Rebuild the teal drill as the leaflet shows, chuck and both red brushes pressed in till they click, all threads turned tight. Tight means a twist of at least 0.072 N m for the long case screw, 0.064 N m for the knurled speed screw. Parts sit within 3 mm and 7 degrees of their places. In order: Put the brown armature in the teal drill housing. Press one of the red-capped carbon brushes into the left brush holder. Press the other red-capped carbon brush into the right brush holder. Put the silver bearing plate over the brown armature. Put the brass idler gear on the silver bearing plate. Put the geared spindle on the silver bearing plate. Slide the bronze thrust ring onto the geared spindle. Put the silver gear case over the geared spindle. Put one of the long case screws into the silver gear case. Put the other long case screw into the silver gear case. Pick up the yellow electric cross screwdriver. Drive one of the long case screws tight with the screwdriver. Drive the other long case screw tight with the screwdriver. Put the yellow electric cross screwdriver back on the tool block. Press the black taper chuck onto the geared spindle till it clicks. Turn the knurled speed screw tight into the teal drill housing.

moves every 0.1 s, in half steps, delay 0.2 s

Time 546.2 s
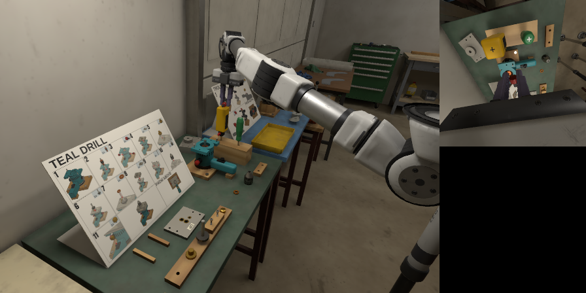C528 R509587497495600492590501456016e535542413

hold
hold
hold
hold
hold
R500500496 B501499500
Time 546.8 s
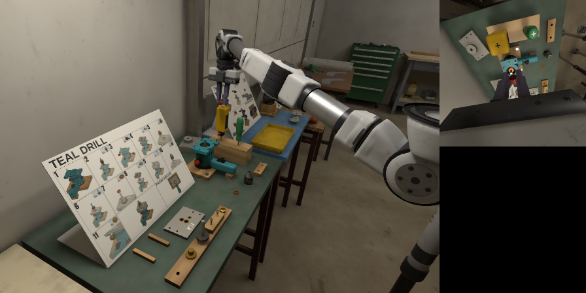C528 R507586497494599489589500454016e542543420

R502500493 B503498500
R502500493 B504497500
R503502490 B504496500
R504500488 B504495500
R505498485 B505495500
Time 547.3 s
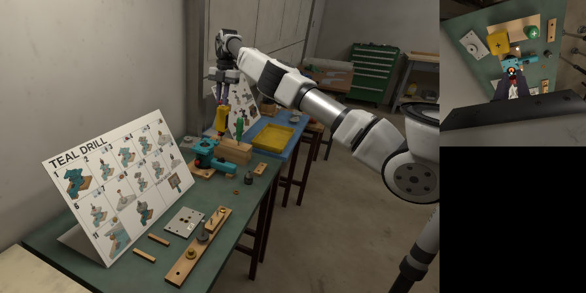C528 R506586497494599489589500454016e539543419

R507498484 B506494500
R506500483 B507494500
R505500481 B507493500
R506500478 B508492500
R506500476e479484469 B508492500
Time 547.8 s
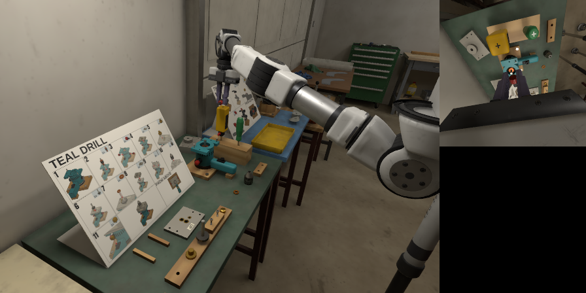C528 R507586497494599489589500454016e531541416

R508500476 B509492500
R507500474 B510491500
R509498473 B510490500
R509500473 B511490500
R511500472 B511489500
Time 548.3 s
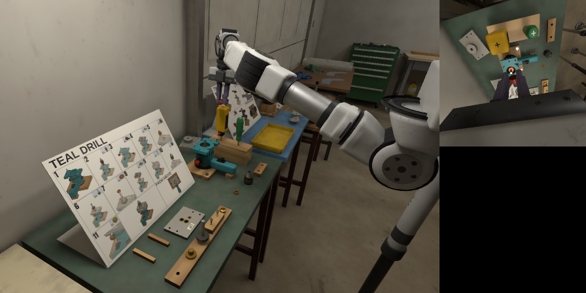C528 R506586497494599490589500454016e523537414

R510500470 B511489500
R509500468 B511489500
R511498468 B512489500
R510500466 B513488500
R511502468 B513488500
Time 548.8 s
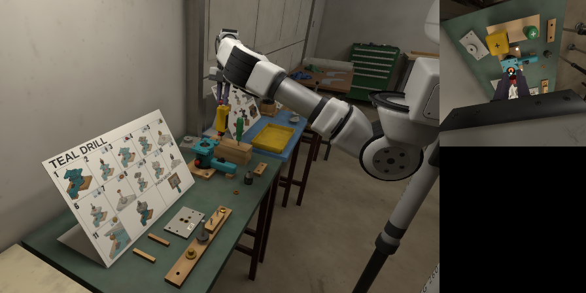C528 R507586497494599490589500454016e516535413

R511500468 B512488500
R510498466 B512488500
R510498466 B513488500
R510500466 B513488500
R508502467 B513488499
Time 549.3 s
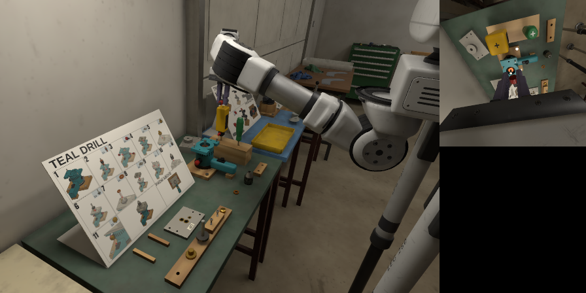C528 R507586497494599490589500454016e510532412

R510500466 B512488499
R511498468 B512488500
R511500468 B512488501
R509500468 B512489500
R510500470 B511489500
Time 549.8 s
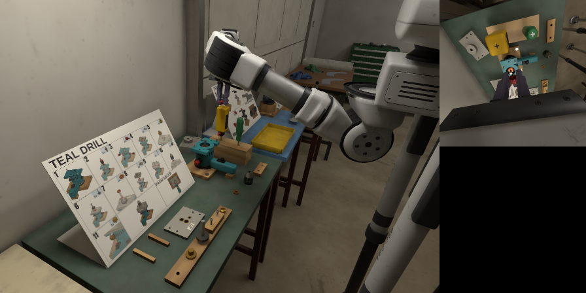C528 R507586497494599489589500454016e505530412

R510498470 B511489500
R510498470 B511490500
R509500473 B511490500
R507502474 B510491500
R508500476 B509491500
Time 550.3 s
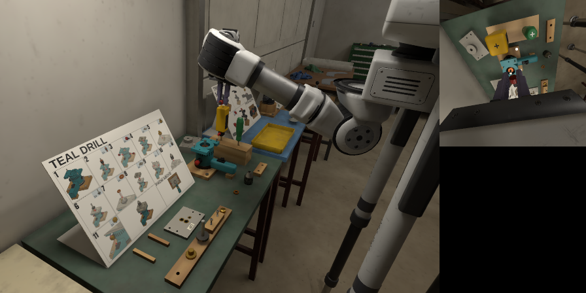C528 R507586497495599489589500454016e501528413

R508500477 B508492500
R506500478 B508492500
R505500481 B508493500
R506498483 B507493500
R507500484 B506494500
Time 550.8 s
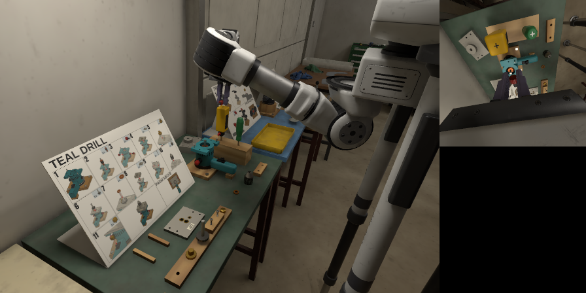C528 R507586497495599489589500454016e498527413

R505500485 B505495500
R504500488 B505496500
R502500488 B504496500
R503500490 B503497500
B502497500
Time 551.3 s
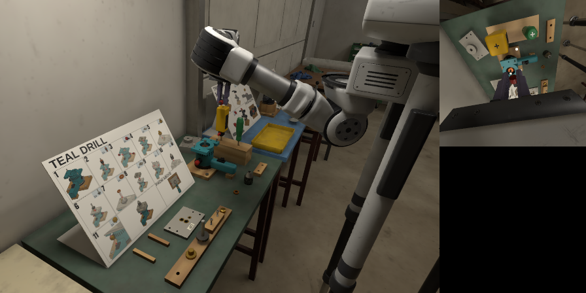C528 R507586497495599489589500454016e497527413

R500498496 B502498500
hold
hold
R502500499
hold
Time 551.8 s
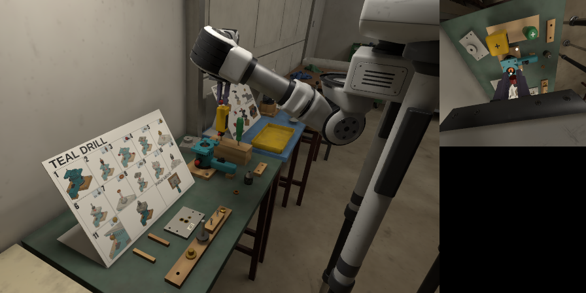C528 R507586497495599489589500454016e497526413

hold
hold
hold
R495506504498500494500
R487512510494500490500
R476526516491500482500
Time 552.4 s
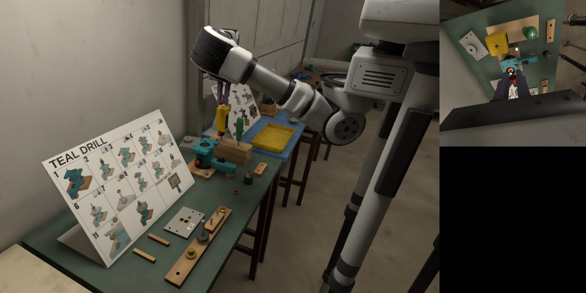C528 R507586497495599489589500454016e497526413

R471536518488500475500
R467546520486500469500
R468550521484500470500
R471554520484502470500
R474556517483502468500e503550561
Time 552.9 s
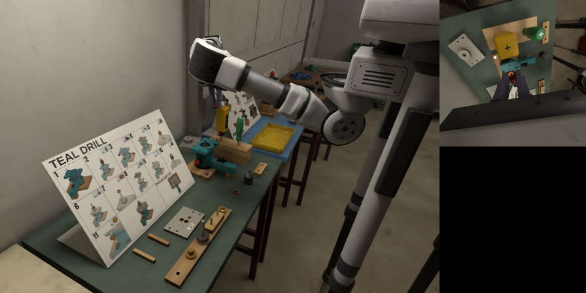C528 R501594501514597480587479455016e494536422

R475558514483500468500e511536567
R478558515484500470500e518534573
R481560512486500469500e522538573
R486560508486500469500e525552574
R493552503488500475500
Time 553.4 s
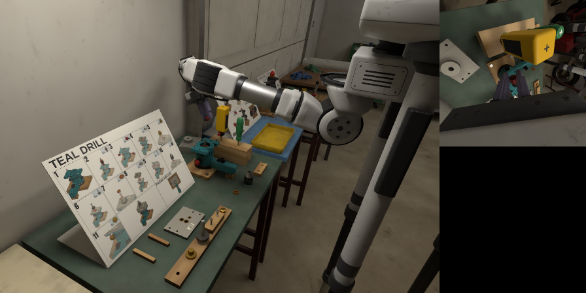C528 R494609506540584465576447461016e495549440

R500544500488500481500e524546549
R503540497490500485500e528520555
R507542495492502486500e530514548
R513548489495500487500e514522525
R522552480496500489500e497526497
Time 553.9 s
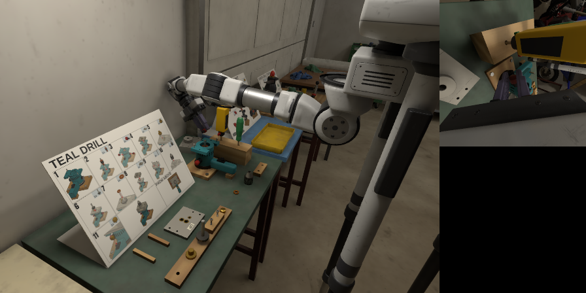C528 R492622506558568455561428469016e502561456

R530544477e481508473
R534534476
R532528477
R525524482
R517518489
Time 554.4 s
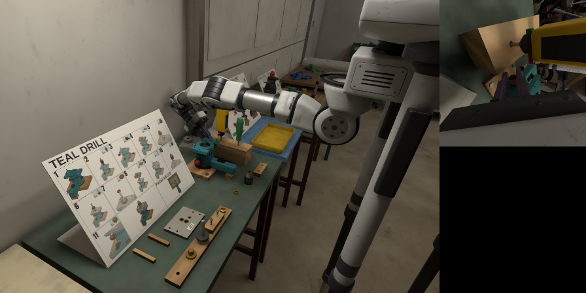C528 R499634501562562453556422471016e502563455

R510510494
R505504496
hold
hold
hold
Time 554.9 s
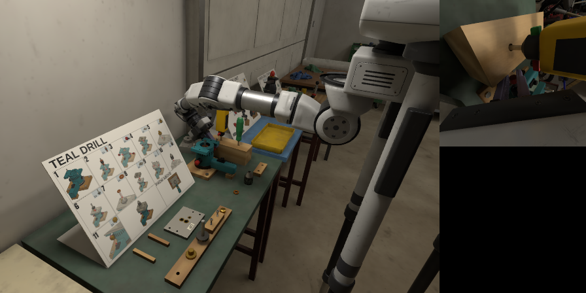C528 R503638498562563453556422471016e499563451

hold
R498500501
R496502501498500501500
R494502500
R494502496
R494502491
R496500489
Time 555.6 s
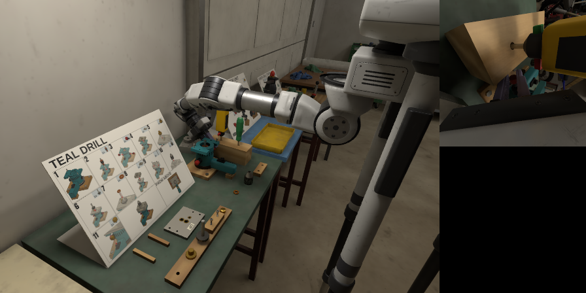C528 R502638498562562453556422471016e500563451

R496500489
R494500490
R494500491
hold
hold
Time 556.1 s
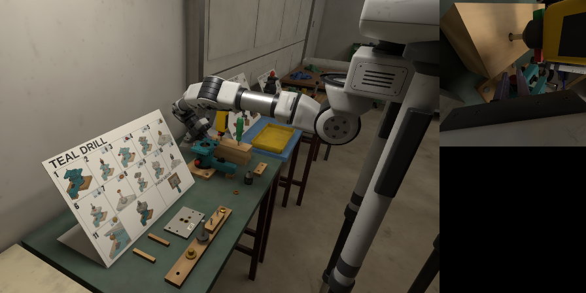C528 R501638495562562453556422471016e498563449

hold
R497500493
R492500486
R490500480
R488500475
R485500474
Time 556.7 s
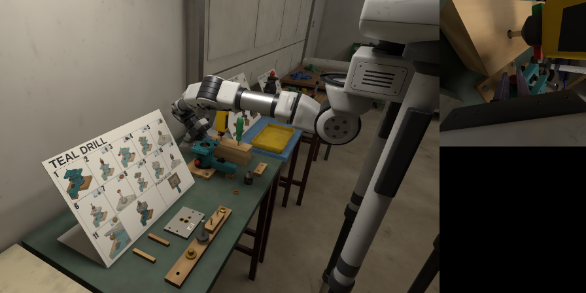C528 R500638495563563454556422471016e498562448

R484500470
hold
hold
hold
hold
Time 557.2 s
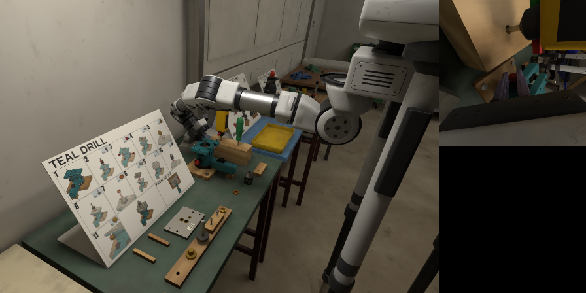C528 R500638494563563455556423471016e497562446

R489500478
R491500482
R492500486
R494500490
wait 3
R496500495
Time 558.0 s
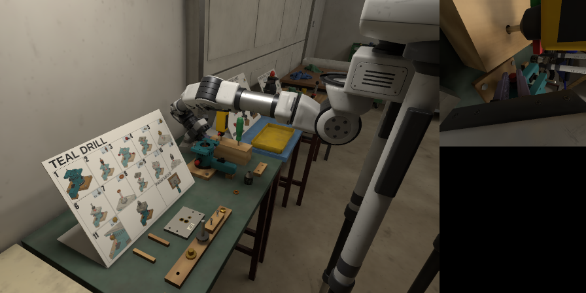C528 R500638494563563455556422471016e497562446

R500500500
R501500504
R502500506
hold
hold
hold
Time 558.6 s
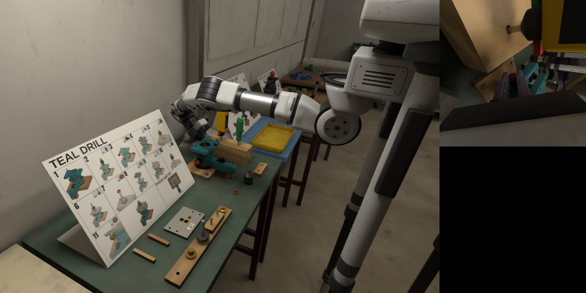C528 R500638494562562453556422471016e497562447

R500500500
hold
R501500502
hold
R500500500
hold
hold
hold
R500500500500500500511
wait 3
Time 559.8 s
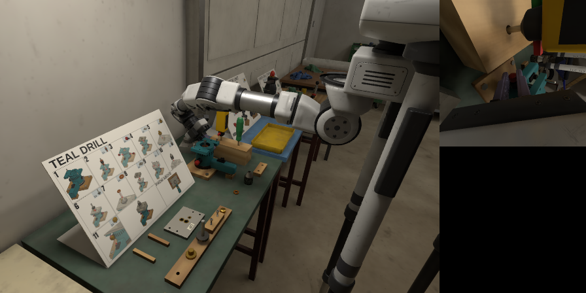C528 R500638494562562453556422471016e497562447

hold
hold
R499498503
R498494512
R495490521
R488482530
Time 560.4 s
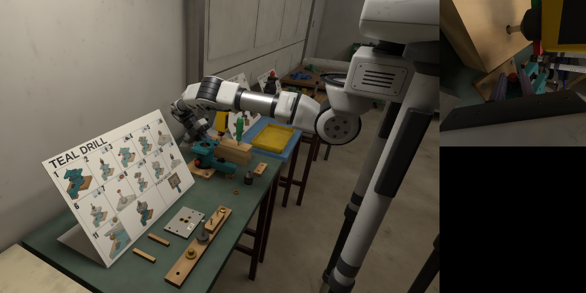C528 R499638494562562453556422471027e498562447

R481470533501500502500
R482454535504502511500
R486438531511502522500
R494420524518500534500
R502410516521500541500
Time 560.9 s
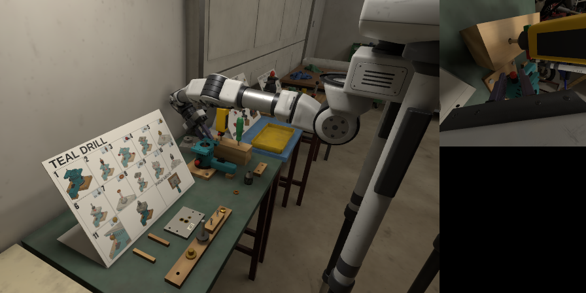C528 R496630503558567454560426469027e501562454

R510402509524500544500e497374428
R516402502525500546500e497398415
R520404496525498546500e499418410
R527408492525498546500e502436413
R532418479521498543500e502452413
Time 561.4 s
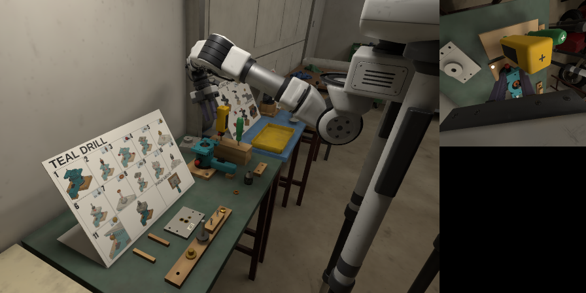C528 R498605505527592471582462457027e500532438

R534432465518494536504e497474415
R526458451514484525500e489500418
R514484443511470513510e482524421
R503506441510458503500e476546423
R492518443508450499505e475560426
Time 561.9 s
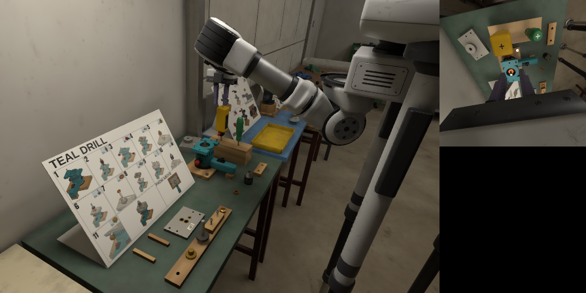C528 R506588497497599489592499461032e499522415

R488524442508446499500e480566426
R488524442508444499507e491548424
R488526442510444498500
R487526445509444501505
R485526446510444503500
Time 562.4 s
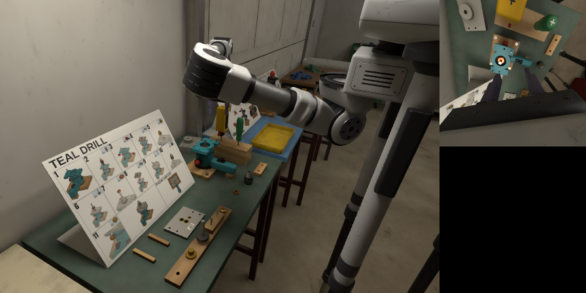C528 R503593481500600498600500508049e494535394

R485526446509446505506
R483528446509446505500
R483528446509446505506
R482528445509444505500
R482528445507444506506
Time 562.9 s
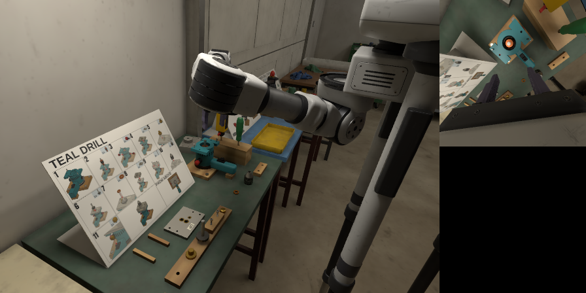C528 R499600467496600506583500556066e499536374

R482530445506446509500
R482530445504446509507
R482530445504444509500
R482530445504444509505
R484530442502446510500e525502466
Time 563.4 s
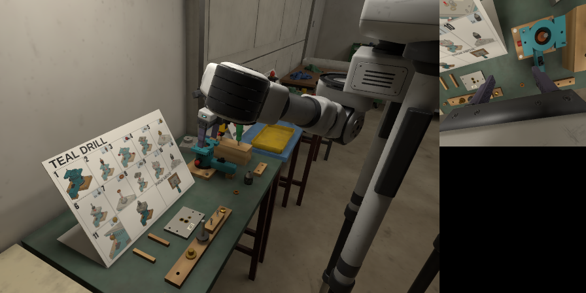C528 R494608452485599507544500590079e508535359

R484530442502446510506
R482532443500444511500
R484532442500444511506
R484532442497446510500
R484532442497446510505
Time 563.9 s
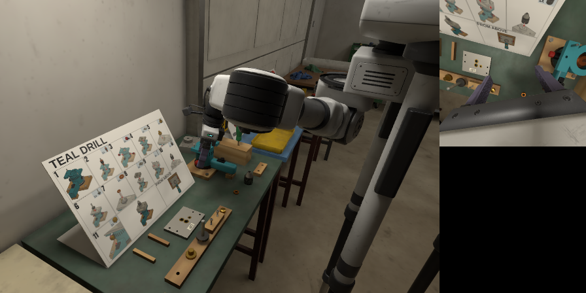C528 R489616437474597498494500600096e514535351

R486532443495444510500
R486534443495444509500
R486534443493446509500
R486534443493446509500
R489536444492444507500
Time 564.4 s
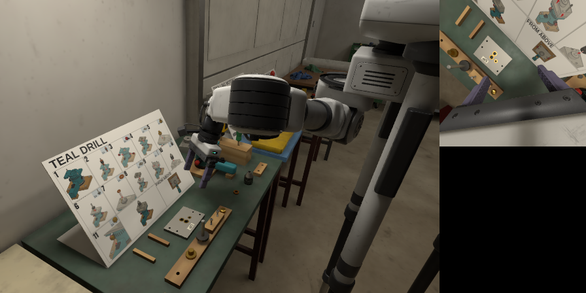C528 R485625421471594481446500584101e515537349

R491538444491446506500
R489540444493454505500
R489542446495466504500
R491536456497480503500
R493524471498490501500
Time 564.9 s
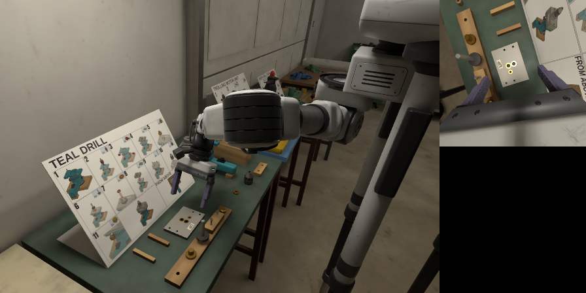C528 R481636406479591464414500551101e514542348

R497512486
hold
hold
hold
hold
R499506498500500500497
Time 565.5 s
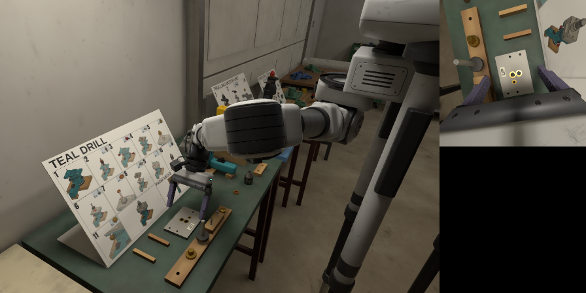C528 R480640401481590461410500544101e515546346

R499514496498500501493
R497524493
R497530493500500500492
R499532496
R499530498
R500522500
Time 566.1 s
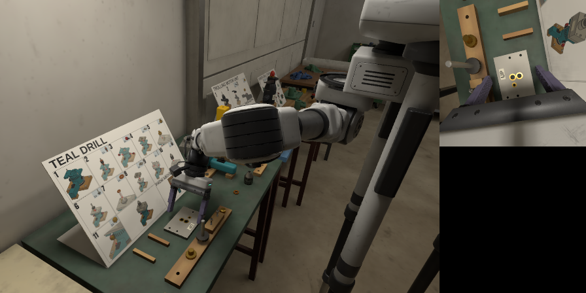C528 R480645399481590461410500544093e514548346

R500516500
hold
hold
R500500500499500503460
R500500500498500501460
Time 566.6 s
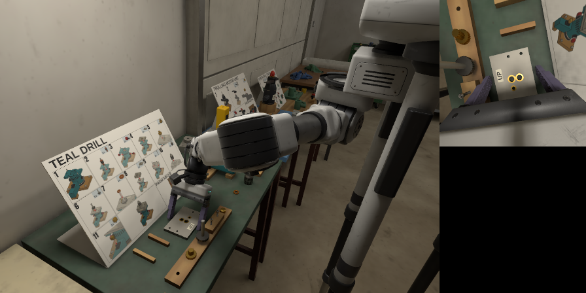C528 R479650399481590461410500544093e513552346

R500500500500500500460
hold
hold
R500500500500500500460
R500500500500500500490
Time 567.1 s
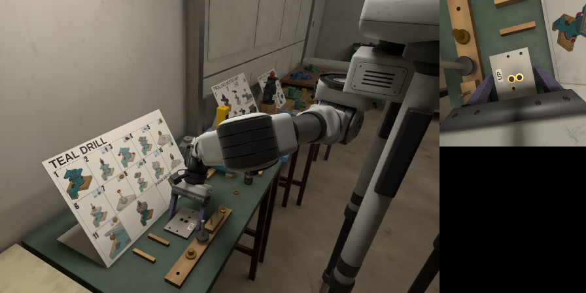C528 R479650399480590461410500544081e513552347

R500500500500500500490
R500500500500500500490
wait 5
R500490500
R499480503500504500500
R501468508500516500500
R501460514500528500500
R502460521500540500500
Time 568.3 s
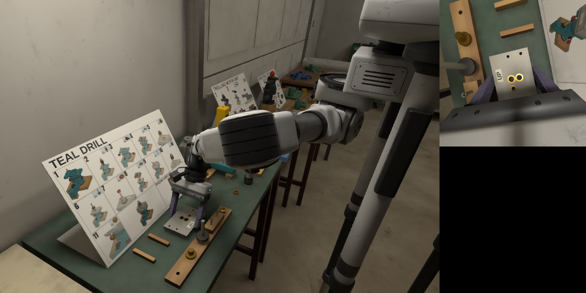C528 R479647399479590461412500547080e513551346

R502464527500550500500
R504468531500556500500
R504472533500558500500
R505474535500558500500e526494479
R506474536500558500500e527500476
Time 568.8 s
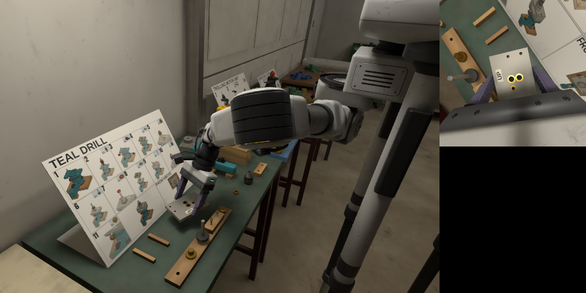C528 R480638406465590473439500579080e517541345

R506476538500558500500e526492479
R509476539500558500500e528504474
R509476539500558500500e529506476
R509476539502558499500e528486485
R509478539500558500500e526492483
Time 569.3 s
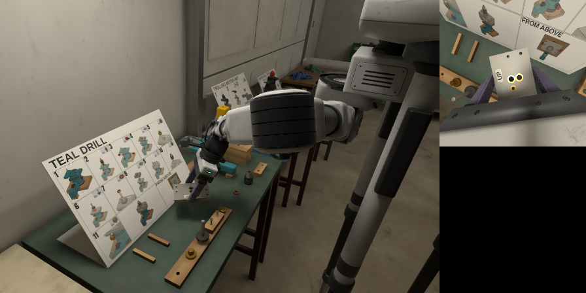C528 R482632416456590495489500599080e524540340

R512478541500558500500e524506480
R514480540500558500500
R514480540502558499500e519498488
R514480542500558500500e513510489
R514480542500558500500
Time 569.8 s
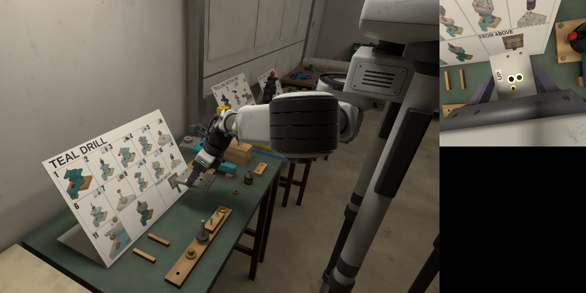C528 R486626427460590518542500591080e530538336

R514482540500558500500
R515482539500558500500
R516482541502558499500
R518482540502558499500
R517484538500558500500
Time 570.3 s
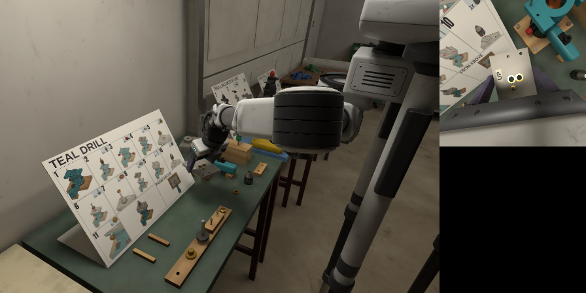C528 R490621438475590536582500557080e531537336

R517486538500560500500
R517486538500560500500
R519486538500558500500
R519486538500558500500
R519488538500558500500
